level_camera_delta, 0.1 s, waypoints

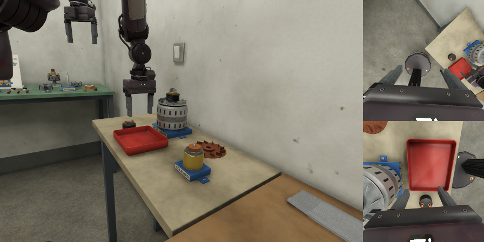R -146 189 680, 0 100 0, -76 0 -65, 74. L -422 -61 846, 0 100 0, 97 0 -25, 110. Base. Camera 291, 2 30 95, 100 -6 0

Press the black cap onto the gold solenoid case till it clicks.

R455518552500501500500 L499500500500500500500 B500500500
